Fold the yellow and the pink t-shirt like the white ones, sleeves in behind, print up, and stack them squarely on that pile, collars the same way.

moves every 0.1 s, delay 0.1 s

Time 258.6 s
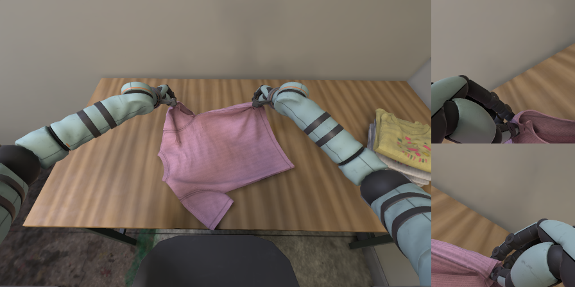C556 R536625378472594520509482598000t512538602i522544604m504547604e590597285 L462625378528594520511518402000t515463603i519453606m504457604e402582291 E500552

R500510510500500498500 L500509512501499502500
R500509508501500498500 L501509510501499502500
R501509507501500498500 L500509509501499502500
R500510505501499498500 L500508507500499502500
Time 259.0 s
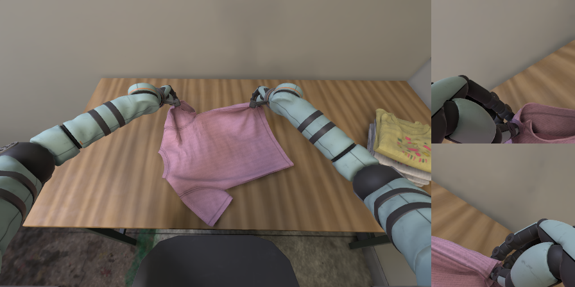C556 R536631383475595521508481598000t512538602i522544604m504547604e586596288 L462631384525595521511519403000t515463603i519453606m504457604e407584293 E500552

R500510504501499498500 L501508506500499503500
R500510504500499498500 L501509506
R500510504500499498500 L500510506501499502500
R500511504501499498500 L500510506501499503500
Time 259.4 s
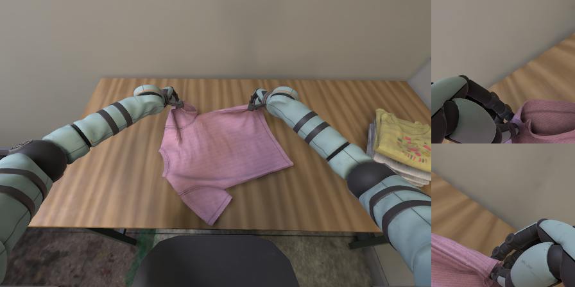C556 R536636386478595520506480598000t512538602i522544604m504547604e583596289 L462636388521595522512520403000t515463603i519453606m504457604e412585295 E500552

R500511504501498497500 L500510505500499503500
R500510503 L500509504500499502500
R501510502500499498500 L501508504501499502500
R501508502501499498500 L501507503501499502500
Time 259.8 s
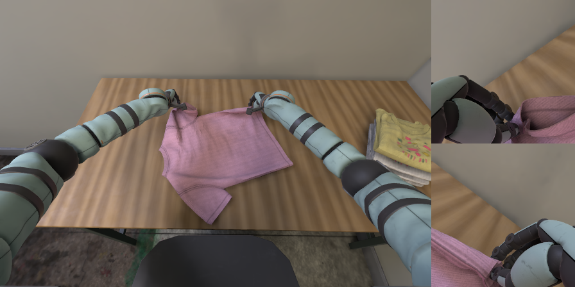C556 R537642388480596521503480598000t512538602i522544604m504547604e580596290 L462641390517596522512520403000t515463603i519453606m504457604e417586296 E500552

R500506502501499498500 L501506503500499502500
R500505501500499498500 L500504502
R500502500 L500501500
R500500499
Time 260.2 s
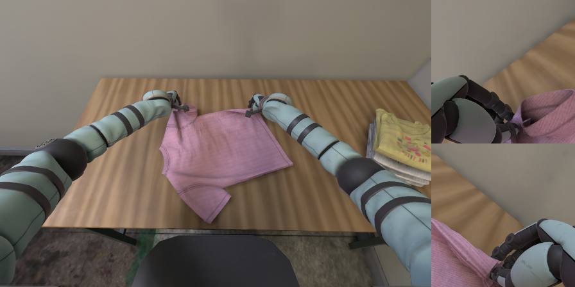C556 R537645389483596521501479598000t512538602i522544604m504547604e578596291 L462644392515596522513521403000t515463603i519453606m504457604e421587297 E500552

hold
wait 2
L500499499
L500498499
R500498498500499500500 L500496498
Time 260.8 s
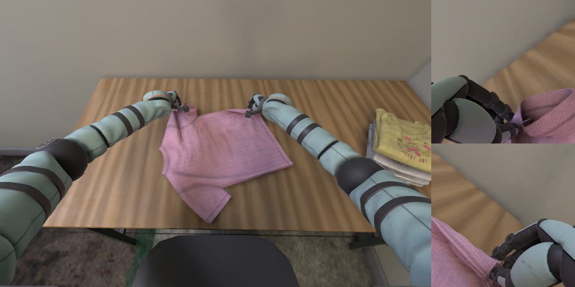C556 R537645389483596521501479598000t512538602i522544604m504547604e578596291 L462644392515596523513521403000t515463603i519453606m504457604e421587297 E500552

L500494497500500501500
R500497499500498499500 L501492495
R500496499500497499500 L502489493
R500496499500496499500 L502487491499500501500e492495501
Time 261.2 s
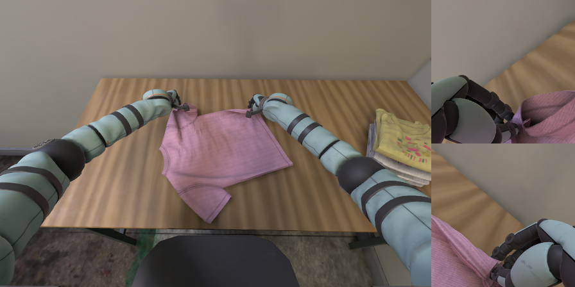C556 R537645389483597520498479598000t512538602i522544604m504547604e578595292 L462642391514596523513521403000t515463603i519453606m504457604e420587297 E500552

R499496499500496498500 L502485490
R500496499500495498500 L503485490499500501500
R501495499500494498500 L502485489498500501500
R501496498500494498500 L503485488
